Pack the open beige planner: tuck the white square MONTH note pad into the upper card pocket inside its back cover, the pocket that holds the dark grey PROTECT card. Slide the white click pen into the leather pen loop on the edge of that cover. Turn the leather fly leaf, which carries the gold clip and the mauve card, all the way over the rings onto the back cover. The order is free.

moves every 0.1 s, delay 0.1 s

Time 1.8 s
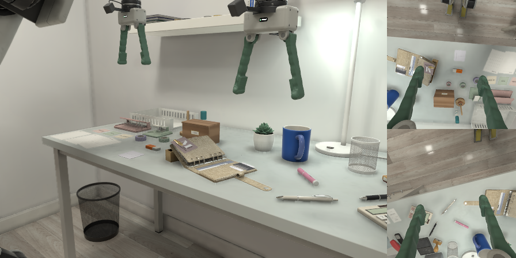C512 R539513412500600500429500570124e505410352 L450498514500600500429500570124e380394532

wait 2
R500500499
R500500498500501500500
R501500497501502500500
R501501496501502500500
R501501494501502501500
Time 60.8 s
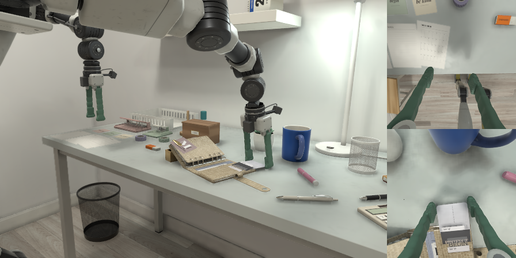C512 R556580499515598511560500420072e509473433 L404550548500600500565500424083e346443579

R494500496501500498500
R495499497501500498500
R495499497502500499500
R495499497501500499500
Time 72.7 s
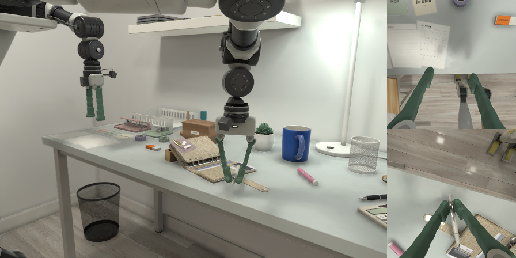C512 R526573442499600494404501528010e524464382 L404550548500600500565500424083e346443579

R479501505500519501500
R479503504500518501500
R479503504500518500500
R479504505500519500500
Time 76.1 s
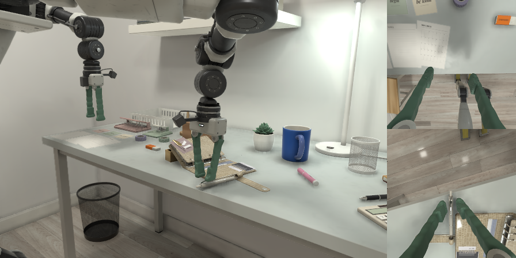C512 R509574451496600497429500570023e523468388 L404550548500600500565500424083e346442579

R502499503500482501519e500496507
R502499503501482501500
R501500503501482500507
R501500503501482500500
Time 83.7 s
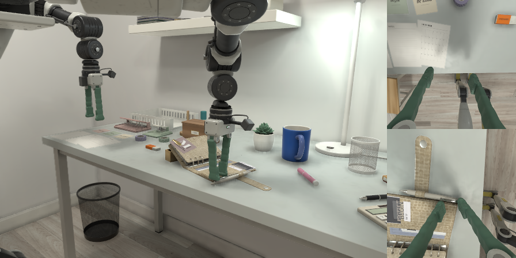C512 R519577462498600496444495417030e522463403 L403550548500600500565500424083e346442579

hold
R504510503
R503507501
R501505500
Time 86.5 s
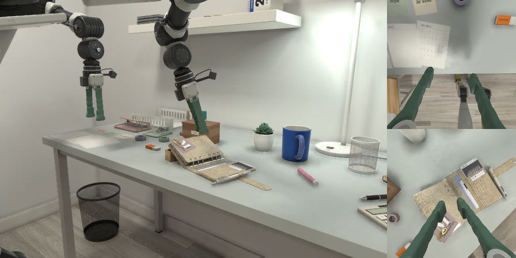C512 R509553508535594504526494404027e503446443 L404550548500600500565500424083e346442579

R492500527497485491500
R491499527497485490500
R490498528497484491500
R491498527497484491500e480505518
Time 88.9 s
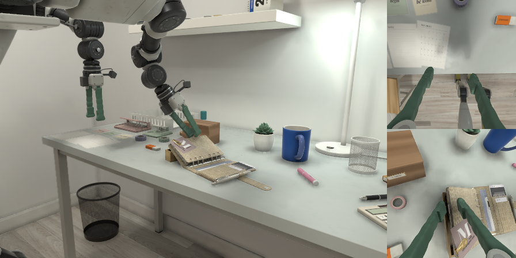C512 R503562528556582508557469424027e480460465 L404550548500600500565500424083e346443579

R502501497
R502501497
R502501498499500500500
hold
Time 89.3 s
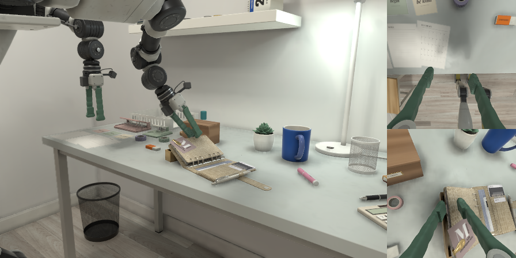C512 R503563526557582508557467424027e480459465 L404550548500600500565500424083e346443579

hold
hold
R501498499
R502497498499500499500
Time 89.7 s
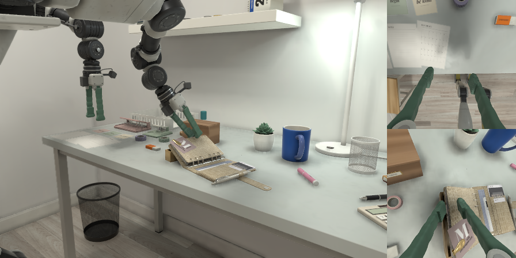C512 R503563526557582507557467425027e480459465 L404550548500600500565500424083e346443579

R502495497
R502494497499500499500
R503493496499500499500e504499497
R504492495
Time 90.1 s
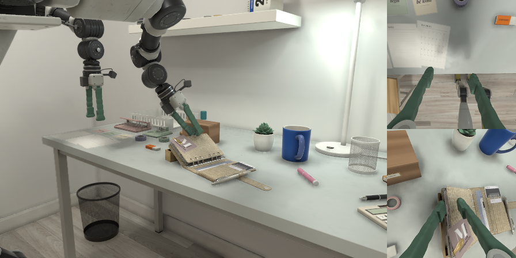C512 R504560525558581506556465425027e480458465 L404550548500600500565500424083e346443579

R505492494500500501500
R506491493502500502500e512486492
R507489491505500503500e518478486
R507488490506500504500e521473481
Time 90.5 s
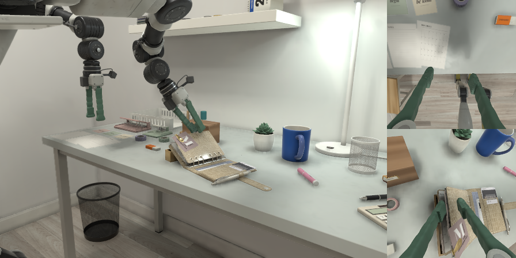C512 R506557523557582508557468424027e484455462 L404550548500600500565500424083e346443579

R505492493504500504500e514483487
Re505494495
hold
hold
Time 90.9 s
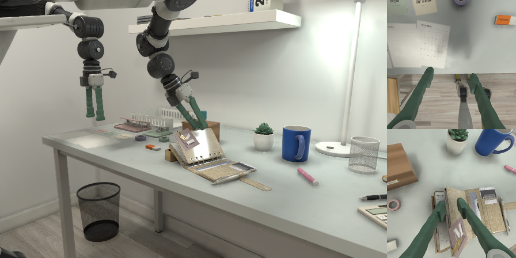C512 R508554520553584512558474423027e490448457 L404550548500600500565500424083e346443579

hold
hold
R505496494506500504500
R509493488512500509500
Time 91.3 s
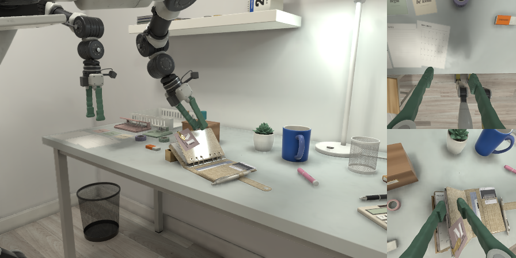C512 R508554520553584513558475423027e490448457 L404550548500600500565500424083e346443579

R513492484515500511500
R512493484515500511500
R512495484513501510500
R511498486512500510500
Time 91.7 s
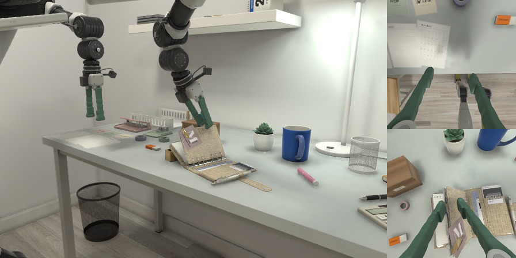C512 R512550514539586532560502420027e507444437 L404550548500600500565500424083e346443579

R511500487511500509500
R510501488510500508500
R509502490508500506500e513507464
R508503491506501505500e508506473
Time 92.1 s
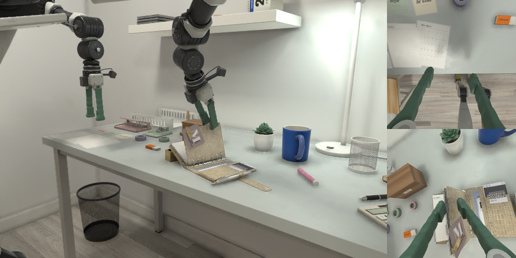C512 R516548509528584546559523422027e518447414 L404550548500600500565500424083e346443579

R507504493505501504500e507508476
R506505494505500503500e505509479
R506505495504500502500
R505505496502500502500
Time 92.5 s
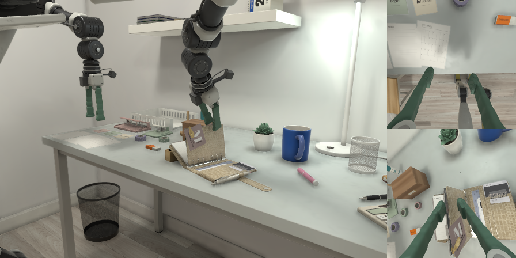C512 R518548506523581553557533425027e522449403 L404550548500600500565500424083e346443579

R504505497
hold
R502505500499501499500
hold
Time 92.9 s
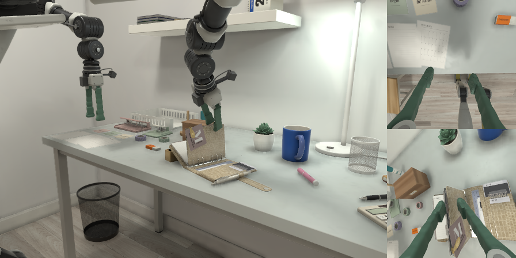C512 R518548506521581555556536426027e522450399 L404550548500600500565500424083e346443579

R503505499
hold
R502503499
R502502500
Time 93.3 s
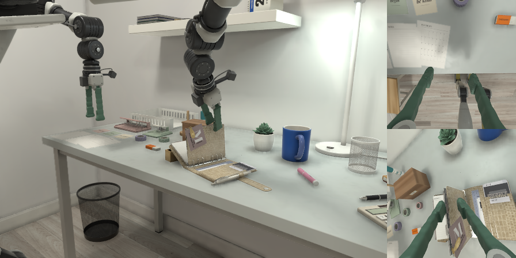C512 R518548506521581555556536425027e522450399 L404550548500600500565500424083e346443579

hold
R502501500
R503501499501500500500
R503502498502500501500
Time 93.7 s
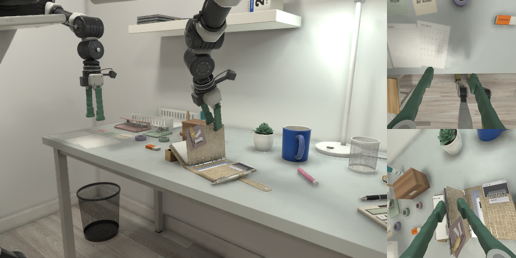C512 R519548506522581554556535425027e522450399 L404550548500600500565500424083e346443579

R503502498
R503502498501501501500
hold
hold
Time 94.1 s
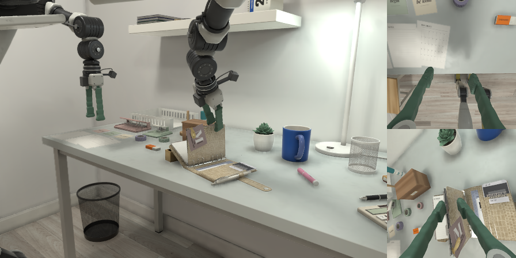C512 R519548505520580556555538426027e523451396 L404550548500600500565500424083e346443579

hold
hold
hold
R504500503504500503500
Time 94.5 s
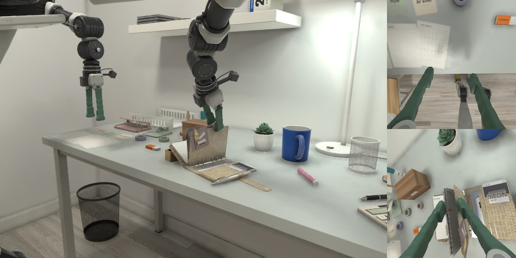C512 R519548505520580556555538426027e523451396 L404550548500600500565500424083e346443579

R507499506507500505500
R508497506508500506500
R508496506508500505500
R510498504507500504500
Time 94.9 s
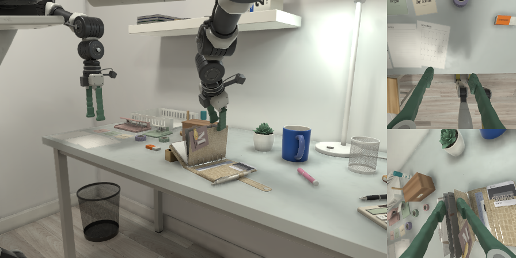C512 R522548507514576564552549430027e524454391 L404550548500600500565500424083e346443579

R511500501505500503500
R512502497503500502500
R512503495
R510504492501499501500
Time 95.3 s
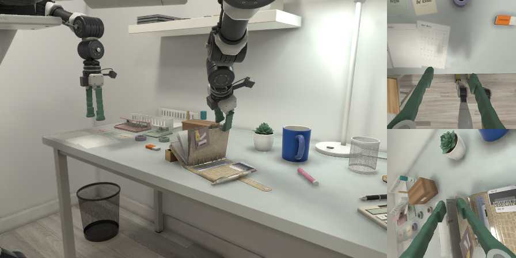C512 R527548507512572568550555433027e524458386 L404550548500600500565500424083e346443579

R509506489500499502500e500499492
R508509487498498503500e500498494
R507510487497496504500
R507512487496496505500
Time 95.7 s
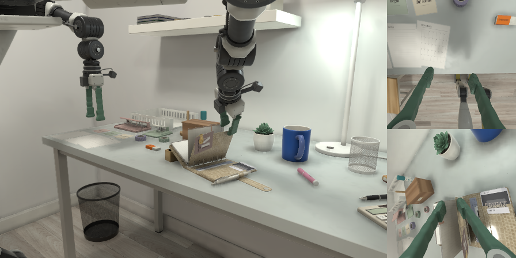C512 R531551502507573567550556434027e524458382 L404550548500600500565500424083e346443579

R506513487496496506500
R505514488497496506500
R505515488497496505500
R503516488496496505500
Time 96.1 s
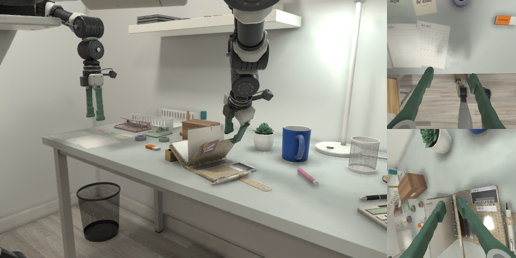C512 R533556497497577564549557434027e524459381 L404550548500600500565500424083e346443579

R502516489496496505500
R502515490497496504500
R502515491498497503500
R502515492499498502500
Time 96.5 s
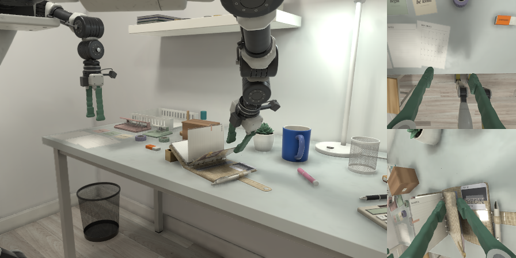C512 R534563492488579560549557434027e524461383 L404550548500600500565500424083e346443579

R502514493
R501511495
R501510495
R501509496
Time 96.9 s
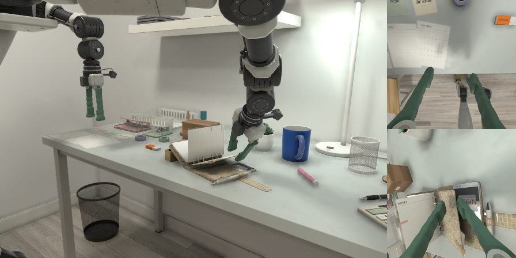C512 R535569489486580559549557435027e524464383 L404550548500600500565500424083e346443579

R501509497
hold
hold
R500500500
